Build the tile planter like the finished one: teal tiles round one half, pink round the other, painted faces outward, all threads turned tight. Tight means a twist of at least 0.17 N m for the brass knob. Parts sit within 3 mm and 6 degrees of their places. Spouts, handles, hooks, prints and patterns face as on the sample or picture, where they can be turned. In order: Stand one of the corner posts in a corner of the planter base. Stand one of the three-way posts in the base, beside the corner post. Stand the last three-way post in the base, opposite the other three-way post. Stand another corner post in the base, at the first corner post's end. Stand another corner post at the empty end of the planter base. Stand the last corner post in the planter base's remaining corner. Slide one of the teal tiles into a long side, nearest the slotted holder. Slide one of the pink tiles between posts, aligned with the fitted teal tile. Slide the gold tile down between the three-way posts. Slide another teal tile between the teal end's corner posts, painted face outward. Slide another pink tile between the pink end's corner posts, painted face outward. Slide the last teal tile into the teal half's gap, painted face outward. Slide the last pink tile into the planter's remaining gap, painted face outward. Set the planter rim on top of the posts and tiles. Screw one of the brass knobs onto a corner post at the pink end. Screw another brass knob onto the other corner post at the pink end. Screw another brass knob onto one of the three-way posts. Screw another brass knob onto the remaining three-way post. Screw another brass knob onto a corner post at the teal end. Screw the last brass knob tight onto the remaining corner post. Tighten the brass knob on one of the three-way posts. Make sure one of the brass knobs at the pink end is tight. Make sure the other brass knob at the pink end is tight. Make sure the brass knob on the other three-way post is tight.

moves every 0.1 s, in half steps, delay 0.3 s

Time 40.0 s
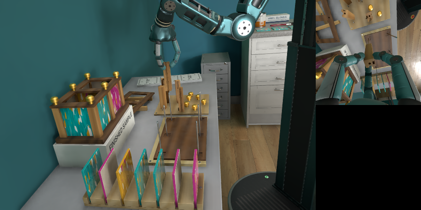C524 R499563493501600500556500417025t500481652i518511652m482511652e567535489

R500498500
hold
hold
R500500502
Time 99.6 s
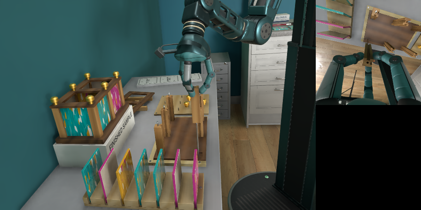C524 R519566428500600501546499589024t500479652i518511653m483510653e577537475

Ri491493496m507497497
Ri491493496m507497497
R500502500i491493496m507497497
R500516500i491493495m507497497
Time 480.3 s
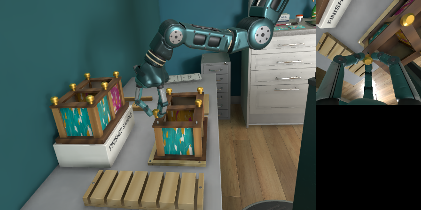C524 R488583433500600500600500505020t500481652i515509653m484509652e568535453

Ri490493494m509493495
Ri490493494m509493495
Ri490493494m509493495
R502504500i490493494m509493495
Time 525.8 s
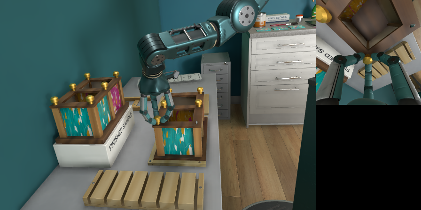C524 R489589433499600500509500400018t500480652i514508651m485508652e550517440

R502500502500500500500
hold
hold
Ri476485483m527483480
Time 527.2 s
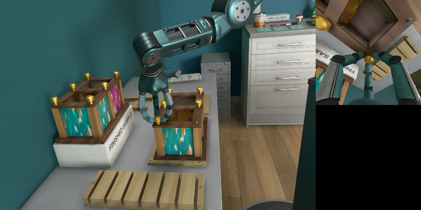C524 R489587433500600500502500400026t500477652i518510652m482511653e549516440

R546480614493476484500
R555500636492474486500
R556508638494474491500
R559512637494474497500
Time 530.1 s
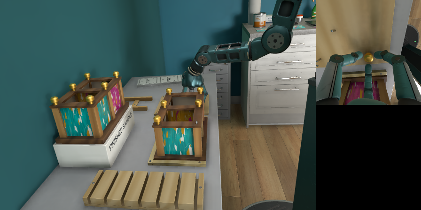C524 R527619517500600500570500428033t500475652i521512652m478513652e595545473

R502500500t500504500i496498500m504498500
Rt500499500i501500500m504498500
Rt500501500i497499499m502499499
Rt500505498i493496497m506496497
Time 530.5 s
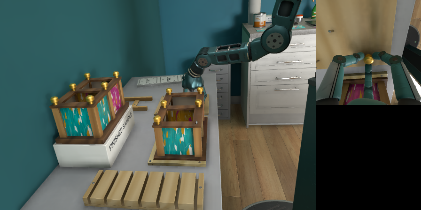C524 R527621517500600500570500428024t500480652i518510652m483510652e595545473

Rt500508497i489494495m508495495
R500498500t500506497i492495496m507496496
R500490500
R498478498500498500500
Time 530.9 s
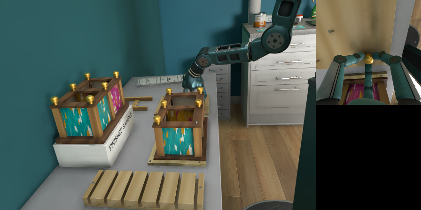C524 R527621517500600500570500428022t500480652i517510652m484509652e595545473

R497454491500494500500i492495496
R493428481500488498500t500506498i492495496
R489402461500480498500t500507497i491494495m508495496
R484388442500472498500t500508497i490493495m509495496
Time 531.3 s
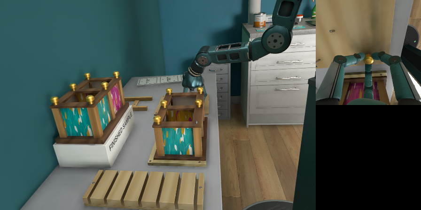C524 R527619517500600500570500428021t500481652i516509652m485509652e596545473

R482388421500466498500
R481398405498464498500i490493495m509494495
R482418389498464498500i490493495
R482436375498464498500
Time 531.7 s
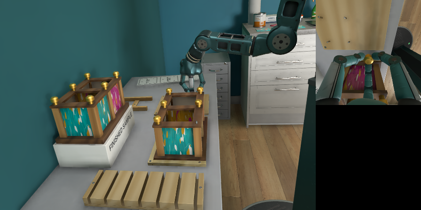C524 R525600509501600501579500438020t500481652i516509652m485509652e599546470

R486456365498462498500
R488470362496462499500
R491482358496462501500
R492488356496462501500
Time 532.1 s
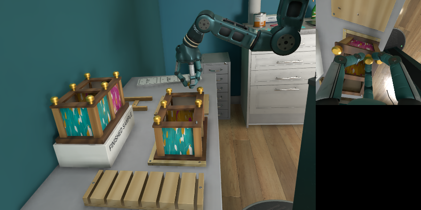C524 R521583487502600502592499461020t500481652i516509652m485509652e598546468

R493492357496462501500
R494496363496462501500
R496504377498466502500
R496512398498470500500
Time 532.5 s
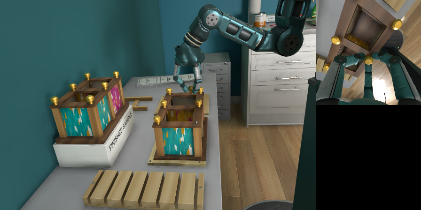C524 R520578458501600501599499487020t500481652i516509652m485509652e597546464

R499520427498478500500
R498524453498484502500
R500524478500492502500i490493495m509495496
R499518494i490493495
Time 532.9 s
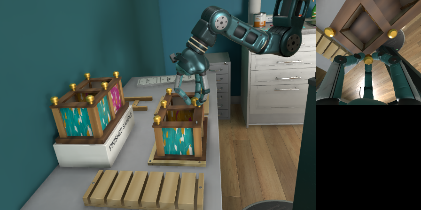C524 R519578433501600500599499511020t500481652i516509652m485509652e593545458

R500510500i490493495
Ri490493495
Ri490493495
Ri490493495
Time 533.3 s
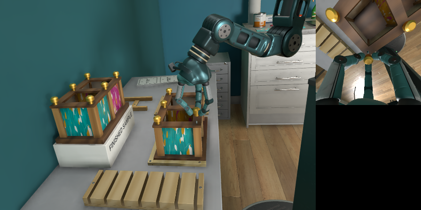C524 R519583427500600500598500519020t500481652i516509652m485509652e593545457

Ri490493495
Ri490492495
Ri490492495
Ri490492495
R500500500i490492494
R500504500i490492494
R500506500i490492494
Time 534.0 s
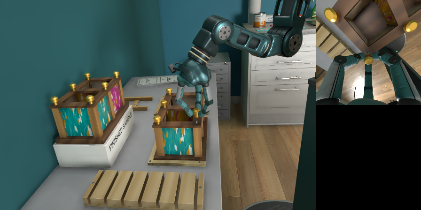C524 R519583427500600500598500519020t500481652i516509652m485509652e593545457

R500508500i490492495
R500510500i490492495
R500510500i490492495
R500510500i490492494
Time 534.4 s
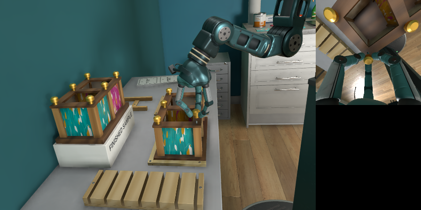C524 R519584427500600500598500519020t500481652i516509652m485509652e593545458

R500510500i490492494
R500510500i490492494
R500510500i490492495
R500508500i490492495
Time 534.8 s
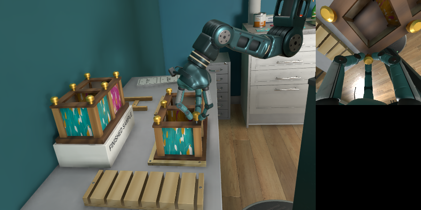C524 R519586427500600500598500519020t500481652i516509652m485509652e594545458

R500506500i491492495
Ri490492494
R500500500i490492494
Ri490492494
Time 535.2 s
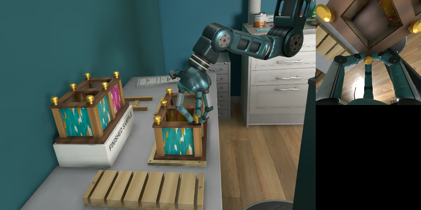C524 R519588427500600500598500518020t500481652i516509652m485509652e594545458

R500500500500506500500t500510496i488490493m512493494
R500500500500544500500t500517491i479486486m521488487
R500498500500588498500t500522488i474483481m526485482
R500498500500612500500i474483481m526485482
R500498500500616500500i474483481
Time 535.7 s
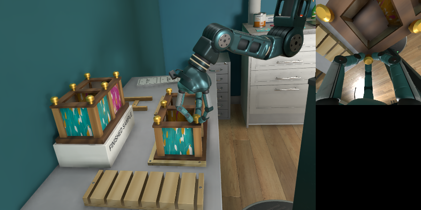C524 R519588427500600500599500517020t500481652i516509652m485509652e594545458

R500498500500616500500i474483481
R500496500500608500500i474483481
R502496500502570500500i474483481
Ri474483481
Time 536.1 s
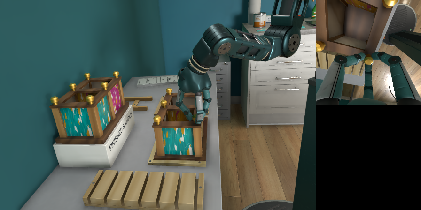C524 R519589427501600500586499450019t500482652i515509652m485508652e589543452

R502496500500504500500i474482481
Ri474482481
R502498500500500500500i474482481
Ri474482481
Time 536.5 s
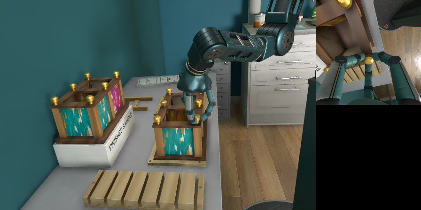C524 R519589427500600500550500413019t500482652i515509652m485508652e582540447

Ri474482481
Ri474482481
Ri474482481
Ri474482481
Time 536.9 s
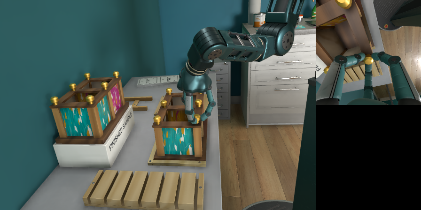C524 R519589427500600500550500413018t500482652i515509652m485508652e582540447

Ri474482481
Ri474482481
Rt500520488i475483482m524486483
R502498500500470500500t500510495i487491493m512493493
R502498500498426500500t500499500i500500501m500500501
R502498500498394500500i501500500m499500500
R502498500500384500500t500498501i500500501m499500501
R502500500500382502500t500503499i495497498m505497498
R500500500500384502500t500507497i491495495m510494495
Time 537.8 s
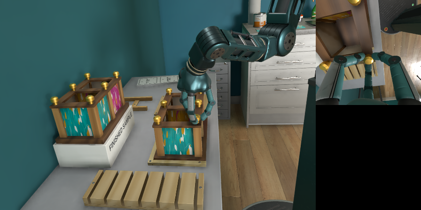C524 R519588427501600500569499427020t500481652i516509652m485509652e585542449

R498500502500442502500t500511495i487492493m513493493
R498500502500530500500t500510496i489493494m510494494
R500498500500594500500
R498498500500616500500t500509497i490494495m510494495
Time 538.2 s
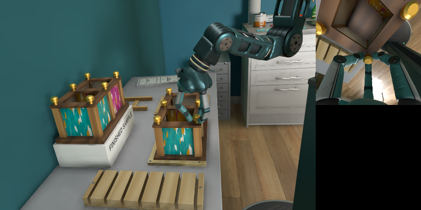C524 R519588427501600500600499501021t500479652i516509652m485509652e593545457

R498498500500618500500t500504498i495497498m505497498
R500498502502616500500t500499500i499500500m500500501
R500498502502560500500i501500500m499500500
R500500502502470500500t500498500i501501500m499501500
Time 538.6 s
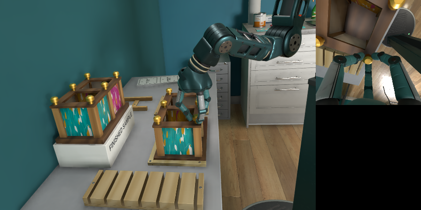C524 R519588427501600499591499458020t500480652i515509652m485508652e590544453

R500500502500406500500t500498500i502501499m499501499
R502500502500386500500t500499500i500500499m500500499
R502500502500384500500t500501500i498499499m502499499
R502500500500384500500t500507497i491495496m509495496
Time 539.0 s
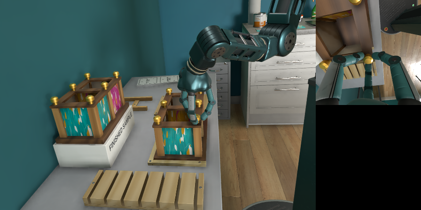C524 R519588427500600500569500428024t500478652i517510653m484509653e585542450

R498500500500440502500t500514494i482490491m518490491
R498500500498528502500t500518491i477487486m523486485
R498500500498594500500t500516492i479488487m522487486
R498498500500616500500t500514493i482490489m520489488
